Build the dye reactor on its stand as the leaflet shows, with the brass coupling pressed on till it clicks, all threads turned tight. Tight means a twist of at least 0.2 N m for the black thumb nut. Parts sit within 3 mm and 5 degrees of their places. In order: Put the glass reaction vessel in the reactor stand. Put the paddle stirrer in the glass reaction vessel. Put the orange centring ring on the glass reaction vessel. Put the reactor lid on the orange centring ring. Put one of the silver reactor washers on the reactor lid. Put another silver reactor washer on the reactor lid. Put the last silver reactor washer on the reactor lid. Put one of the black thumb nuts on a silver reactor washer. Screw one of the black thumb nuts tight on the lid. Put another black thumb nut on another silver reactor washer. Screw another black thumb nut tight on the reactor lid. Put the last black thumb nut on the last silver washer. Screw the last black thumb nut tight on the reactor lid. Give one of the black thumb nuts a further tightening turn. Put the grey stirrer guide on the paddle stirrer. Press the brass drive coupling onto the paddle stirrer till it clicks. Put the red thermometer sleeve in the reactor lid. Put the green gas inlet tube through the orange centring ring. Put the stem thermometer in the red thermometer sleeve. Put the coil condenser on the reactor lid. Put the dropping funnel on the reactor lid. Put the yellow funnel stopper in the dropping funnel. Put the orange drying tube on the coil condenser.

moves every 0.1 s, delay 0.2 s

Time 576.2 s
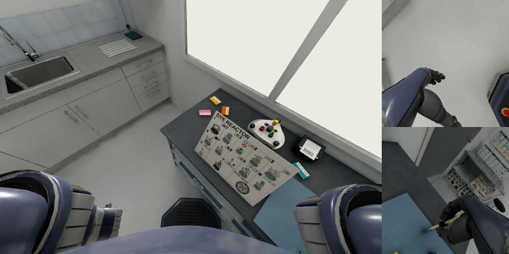C555 R691660181500600500589500454013t515533625i523561625m506560626r490540566l478539559e611601244 L378746237542581460571443459096t515512623i521394624m504394625r487393622l472396602e426633246

Rt500503499i500500499m500498499
Rt500507497i500499499m500496498r500500498l501501498
Rt500509497i500498499m500495497r500500497l501501497
Rt500509497i500496499m500494497
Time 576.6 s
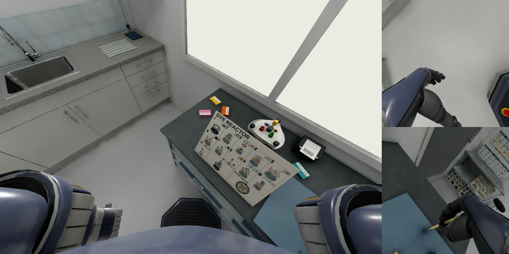C555 R691660181500600500589500454008t516535625i523558625m506558626r490540566l478539559e611601244 L378746237542581460571443459096t515512623i521394624m504394625r487393622l472396602e426633246

R499494500i499496499r500500497l501500497
R499484500r500500497
R500476500t500509497l500500498e505491506
R499472500r500500497l500500498e506489507
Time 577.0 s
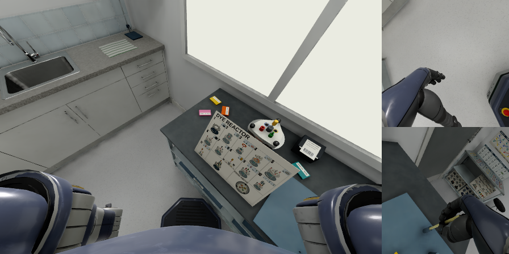C555 R691657181500600500589500454006t516537624i523557625m506557625r490540562l479540555e612600244 L378746237542581460571443459096t515512623i521394624m504394625r487393622l472396602e426633246

R499473500l500500498
R499477500r500501497l500501498
R499485500
R500493499
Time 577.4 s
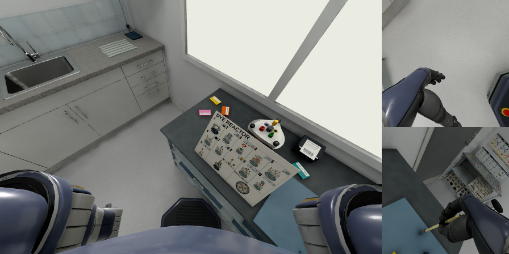C555 R691647181500600500589500454006t516537624i523558625m506557625r490540559l479540553e614596247 L378746237542581460571443459096t515512623i521394624m504394625r487393622l472396602e426633246

Rr500501498l500501499
R499499500
hold
Rt499508497r499501499l500501499
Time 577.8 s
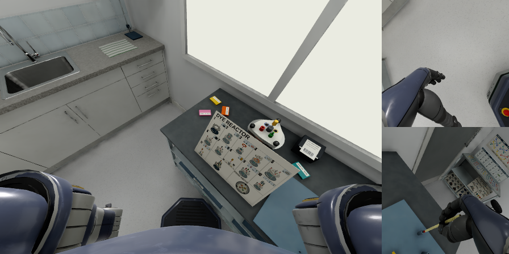C555 R691645181500600500589500454006t516537624i523558625m506557625r490541557l478541552e614596247 L378746237542581460571443459096t515512623i521394624m504394625r487393622l472396602e426633246

R499494500500498500500
R499484500500495500500
R499472502500491500500
R498460506500487500500
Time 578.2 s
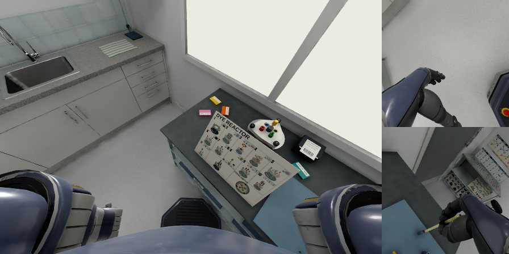C555 R691643181500600500590500456006t516537624i523557625m506557625r490542556l478542551e615595247 L378746237542581460571443459096t515512623i521394624m504394625r487393622l472396602e426633246

R497455512500484500500e508481503
R496456520500482499500e507482507
R495462529500481500500t500510497i500496499m500493497r500501500e505485511
R495468538501481500500t500511497
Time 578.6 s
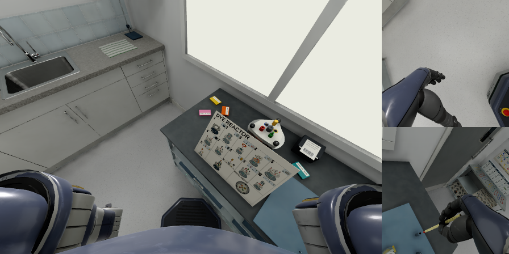C555 R690626185500600500597499475006t516537624i523557625m506557625r490542556l478542551e618588248 L378746237542581460571443459096t515512623i521394624m504394625r487393622l472396602e426633246

R494476544501482500500
R493484550500482500500
R492489553500483500500
R491492554501484501500e492501528
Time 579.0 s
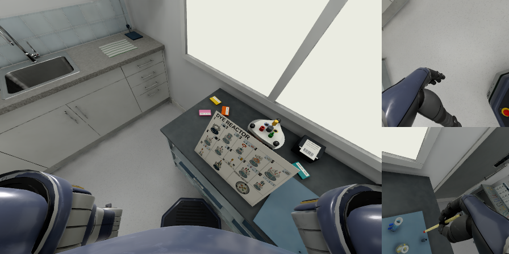C555 R688613202501600500600499503005t516537624i524557625m506557625r490543556l478542551e617586257 L378746237542581460571443459096t515512623i521394624m504394625r487393622l472396602e426633246

R492494554501485501500e491500528
R492494553501485500500e489501527
R491494553501484500500e488502525
R490494553500484500500e488502524
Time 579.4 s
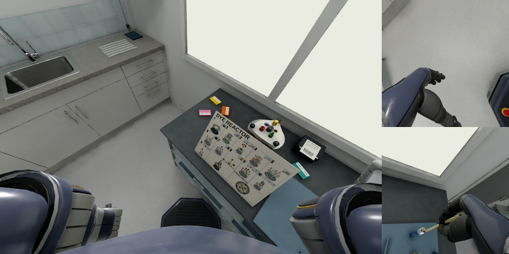C555 R685610229501600500595499530005t516537624i524557625m506557625r490543556l478542551e613587269 L378746237542581460571443459096t515512623i521394624m504394625r487393622l472396602e426633246

R489494552500485500500e487501524
R487493552501484500500
R484493551501484500500
R481493550500484500500
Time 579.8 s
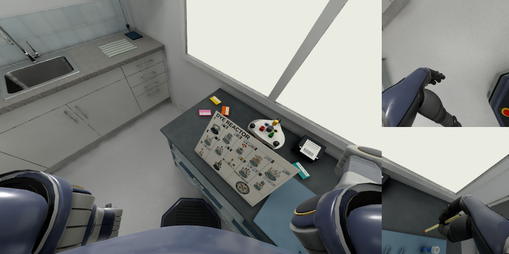C555 R681608249501600501587499549005t516537624i524557625m506557625r490543556l478542551e607587280 L378746237542581460571443459096t515512623i521394624m504394625r487393622l472396602e426633246

R479493549501484501500
R477493548501483501500
R475493547501483500500e482499520
R472493545500484500500e479499521
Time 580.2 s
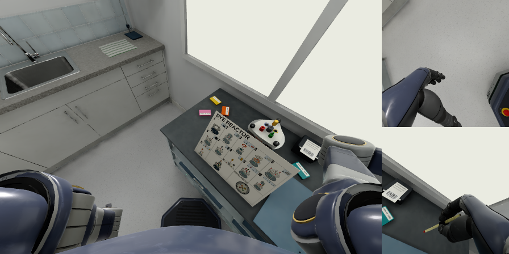C555 R673605272501600501572499569005t516537624i524557625m506557625r490543556l478542551e600589288 L378746237542581460571443459096t515512623i521394624m504394625r487393622l472396602e426633246

R470493544500484500500e479500519
R468493542501483500500
R466493540501483500500
R464493539501484501500
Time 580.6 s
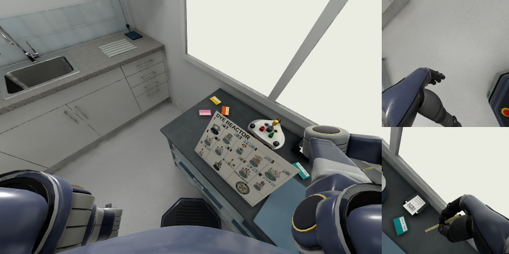C555 R661602292501600501552498585005t516537624i524557625m506557625r490543556l478542551e590589297 L378746237542581460571443459096t515512623i521394624m504394625r487393622l472396602e426633245

R462493538500484501500
R460493536500484500500e472497517
R459494534501485500500e465485523
R457494533501485501500e460477525
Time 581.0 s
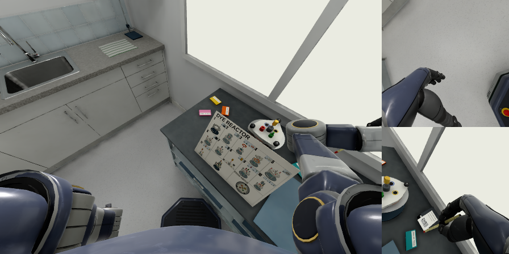C555 R645599310500600501530498596005t516537624i524557625m506557625r490543556l478542551e579589304 L378746237542581460571443459096t515512623i521394624m504394625r487393622l472396602e426633245

R456493532500484500500e460476521
R457493532500484500500e461480516
R458493532500485500500e464484511
R458494532500485501500e464487508
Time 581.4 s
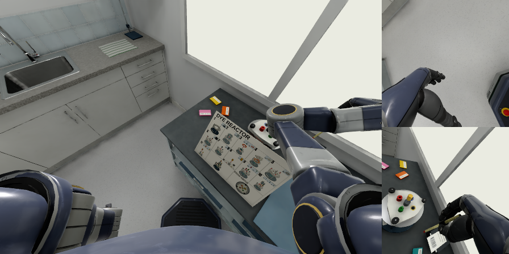C556 R626597325500600502506498600005t516537624i524557625m506557625r490543556l478542551e562580313 L379746236542581460571443459096t515512623i521394624m504394625r487393622l472396602e426633245

R458496531501484501500e464485506
R459501530501483500500e465482504
R463510527500482500500e467480502
R470520522500482500500e474479501
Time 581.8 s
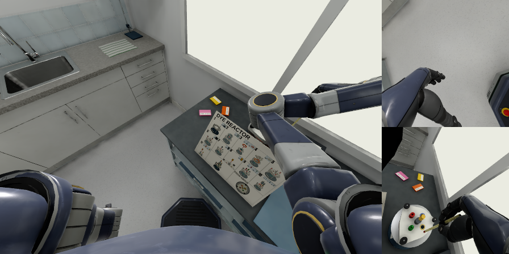C556 R606596341499600503479497598005t516537624i524557625m506557625r490543556l478542551e546573316 L379746236542581460571443459096t515512623i521394624m504394625r487393622l472396602e426633245

R478529516501482500500e483485500
R487535510501484500500e494494500 Le502502500
R494533504500487500500e502504500
R499525501500491501500e506508500
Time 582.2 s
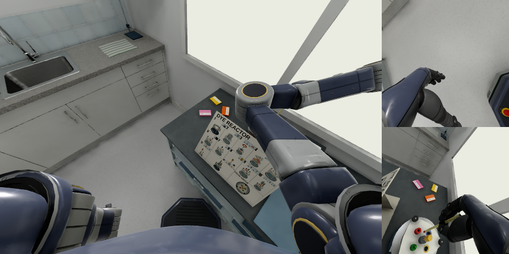C556 R596606349499600503456497590005t516537624i524557625m506557625r490543556l478542551e539568316 L379747236542581460571443459096t515512623i521394624m504394625r487393622l472396602e426633245

R501514499500495500500t501511496m499492496
R500505498
R499500498501500500500
R500499499
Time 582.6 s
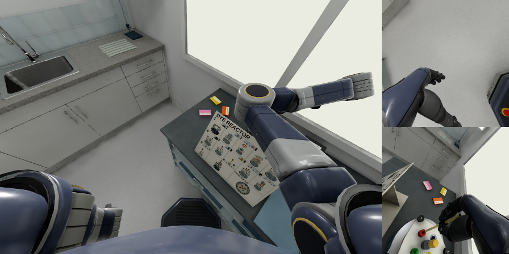C556 R595615350498600502446497584005t516537624i524557625m506557625r490543556l478542551e540570315 L379746236542581460571443459096t515512623i521394624m504394625r487393622l472396602e426633245

hold
R501500499499500501500
R501500498498500501500
R501499498497500501500
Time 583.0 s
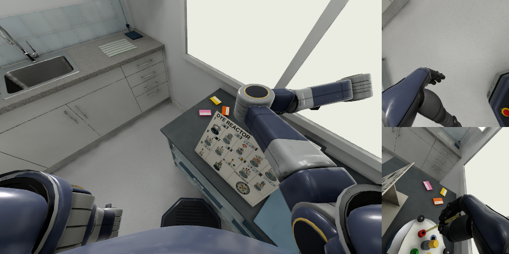C556 R595615350498600503446497584005t516537624i524557625m506557625r490543556l478542551e540570316 L379746236542581460571443459096t515512623i521394624m504394625r487393622l472396602e427633245

R501499498497500502500
hold
Rt500510497i498495498
hold
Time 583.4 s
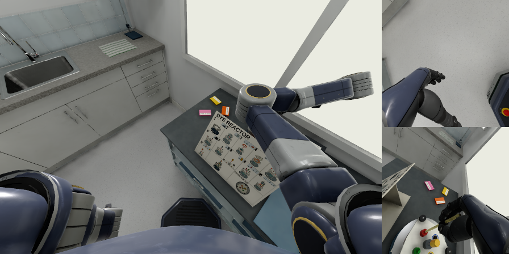C556 R595615349495600499446499584005t516537624i524557625m506557625r490543556l478542551e542570316 L379746236542581460571443459096t515512623i521394624m504394625r487393622l472396602e427633245

hold
Rt499507498i500498499m500495498
hold
R501500498
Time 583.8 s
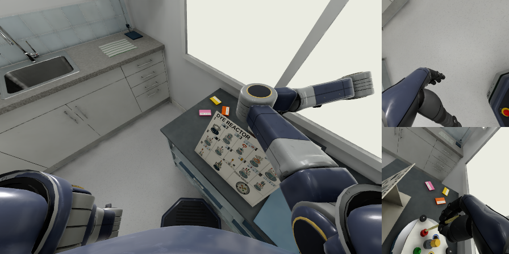C556 R595615349495600499446499584005t516537624i523557625m506557625r490543556l478542551e542570316 L379746236542581460571443459096t515512623i521394624m504394625r487393622l472396602e427633245

R501500497
hold
hold
hold
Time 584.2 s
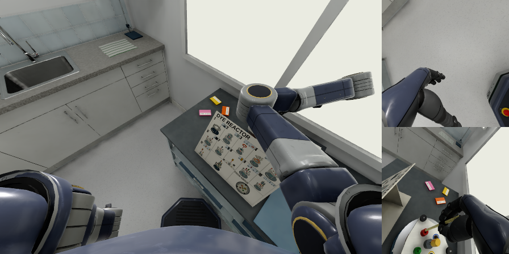C556 R595615349495600499446499584005t516536624i524557625m506557625r490543556l478542551e542570316 L379746236542581460571443459096t515512623i521394624m504394625r487393622l472396602e427633245

R500499499501500499500t499508497i499497499
R500499499501500498500t499509497m500494497
R500499499502500497500
R499499499502500497500
hold
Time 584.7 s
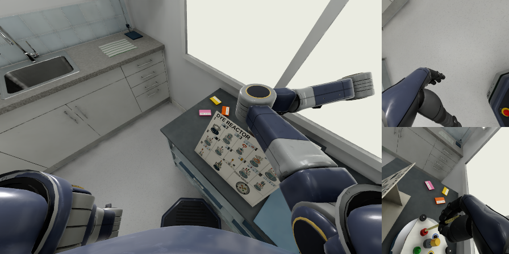C556 R595615349497600500446499584005t516537624i523557625m506557625r490543556l478542551e540570316 L379746236542581460571443459096t515512623i521394624m504394625r487393622l472396602e427633245

Rt499509497
hold
Rt499510497i499496499
R501500499m500493497
R501502499
R500505499
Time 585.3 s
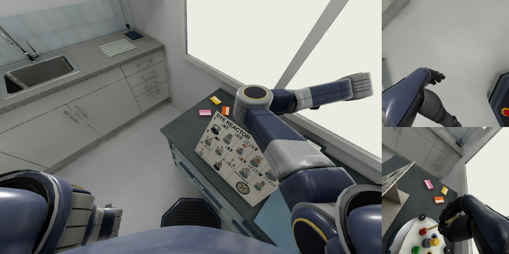C556 R595615349500600501446499584005t516537624i523557625m506557625r490543556l478542551e540570315 L379746236542581460571443459096t515512623i521394624m504394625r487393622l472396602e427633245

R500506499
R500506499
R501504499
hold
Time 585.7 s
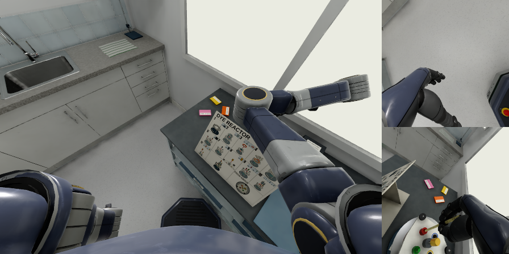C556 R595617349500600501446499584005t516537624i523557625m506557625r490543556l478542551e540572315 L379746236542581460571443459096t515512623i521394624m504394625r487393622l472396602e427633245

hold
hold
hold
R500509499
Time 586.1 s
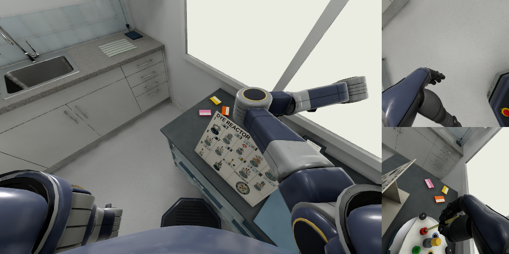C556 R595618349500600501446499584005t516537624i523557625m506557625r490543556l478542551e540572315 L379746236542581460571443459096t515512623i521394624m504394625r487393622l472396602e427633245

R500519499
R500526499e500510498
R500528499
R500529499
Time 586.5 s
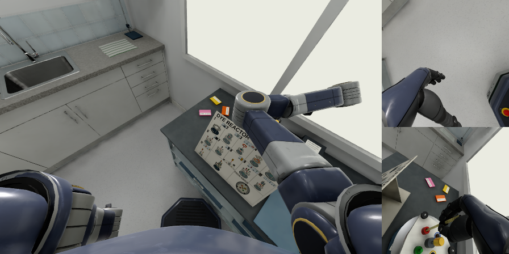C556 R595625349499600501446499584005t516537624i523557625m506557625r490543556l478542551e540575315 L379746236542581460571443459096t515512623i521394624m504394625r487393622l472396602e427633245

R500529498
R501529498
R501527499e502511497
R500521499e502507498
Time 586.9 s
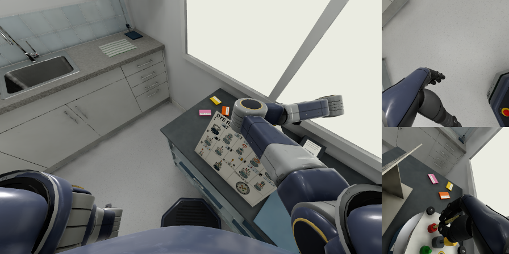C556 R595640349499600501446499584005t516537624i523557625m506557625r490543556l478542551e540582313 L379746236542581460571443459096t515512623i521394624m504394625r487393622l472396602e427633245

R500514499
R500506499
hold
hold
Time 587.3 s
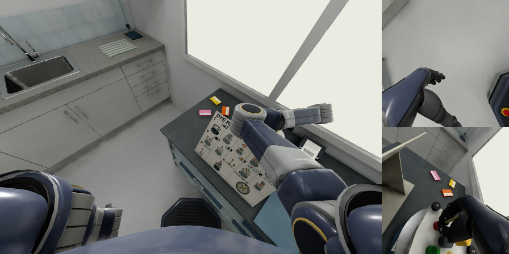C556 R595645349499600501446499584005t516537624i523557625m506557625r490543556l478542551e540585312 L379746236542581460571443459096t515512623i521394624m504394625r487393622l472396602e426633245

Rt499506498i500498499m500496498
Rt501500500i500499500m500499500
Rt500498500i500502500m500502500
Rt500497500i500503500m500503500
Rt500497500i500504500m500504500
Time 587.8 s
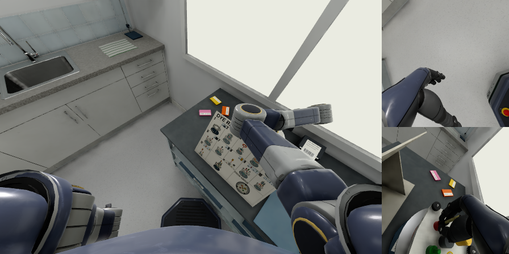C556 R595645349500600501446499584007t516536624i524557625m506557626r490543556l478542551e540585312 L379746236542581460571443459096t515512623i521394624m504394625r487393622l472396602e426633245

Rt499493500i500508500m500509500r500499502l500499501
Rt499489500i500511501m500512500r500500504l501497503
Rm500509500r500499504l501498506
Rr500497504l501499504
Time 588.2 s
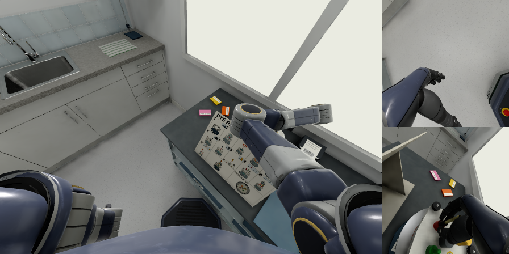C556 R595645349500600501446499584019t516530624i523564625m506565625r490543557l478542551e540585312 L379746236542581460571443459096t515512623i521394624m504394625r487393622l472396602e427633245

Ri500502500r500497504l500500502
Rr500499504l500500502
Rr500501504
Rr500500502
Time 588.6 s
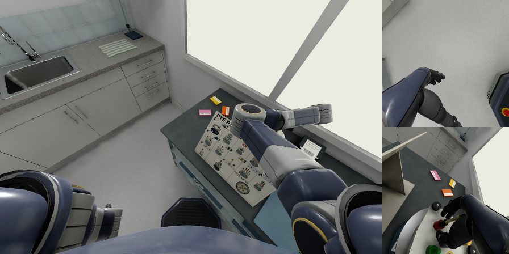C556 R595645349500600501446499584033t515523624i524571626m506571625r490540562l478540556e540585312 L379746236542581460571443459096t515512623i521394624m504394625r487393622l472396602e427633245

Rr500500502l500500502
R501494499501501500500
R501484499500503500500
R500472499500506500500l501499501
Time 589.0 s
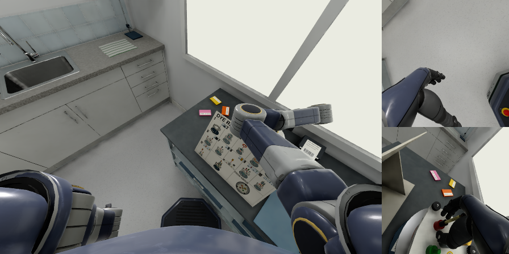C556 R595644349500600501447499584034t515522624i524571626m506571625r490540566l478540559e540584312 L379746236542581460571443459096t515512623i521394624m504394625r487393622l472396602e426633245

R500460499500509500500e490478505
R506459491500511500500
R515466478500513500500
R524480466500514501500
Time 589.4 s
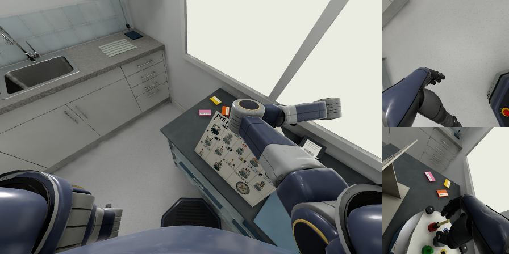C556 R595631349500600502455498589034t515522624i524571626m506571625r490540566l479539560e537577314 L379746236542581460571443459096t515512623i521394624m504394625r487393622l472396602e427633245

R530495459499513501500e518498503
R533505457499512500500
R533507457500511500500
R532507456500511500500
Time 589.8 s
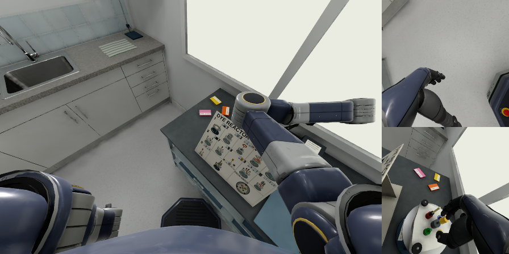C555 R606625334500600501474499597034t515522624i524571626m506571625r490540566l479539560e544576315 L379746236542581460571443459096t515512623i521394624m504394625r487393622l472396602e427633245

R532507455499511500500e533505498
R531507456500511500500e535504496
R532507456500512500500e536504494
R532507456499512500500e537505491
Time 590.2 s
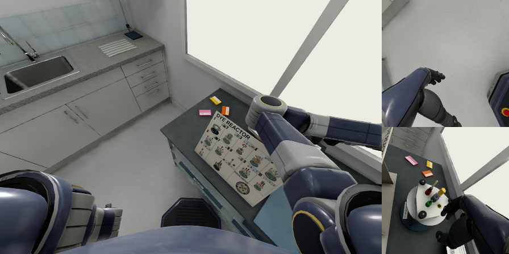C555 R621628313500600501493499600034t515522624i524571626m506571625r490540566l479539560e558579314 L379746236542581460571443459096t515512623i521394624m504394625r487393622l472396602e426633245

R532507456499511500500e538505489
R531507456500511500500e539505486
R531506456500512500500e538505483
R531506456500512500500e537503481
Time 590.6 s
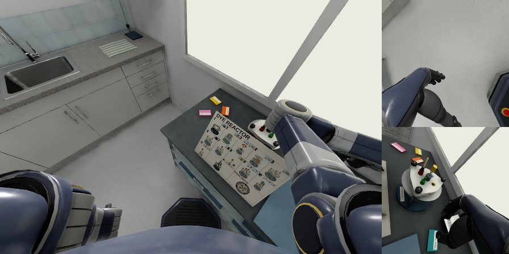C555 R634631296500600501509499600034t515522624i524571626m506571625r490540566l479539560e576581309 L379746237542581460571443459096t515512623i521394624m504394625r487393622l472396602e426633245

R531506456500511499500e536502479
R531507456500511499500e536501476
R532506456499512500500e534501474
R531506457499512500500e531502472
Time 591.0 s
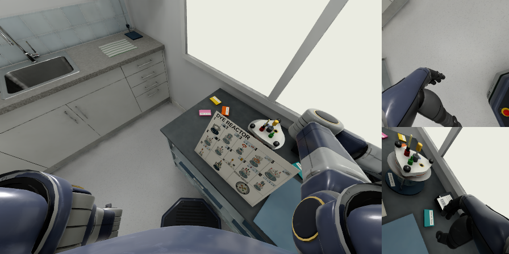C555 R647634277500600501526499597034t515522624i524571626m506571625r490540566l479539560e592582299 L378746237542581460571443459096t515512623i521394624m504394625r487393622l472396602e426633245

R531506456500511499500e530500470
R531506456500511499500e528500468
R531506456500512500500e527497466
R531506456500512500500
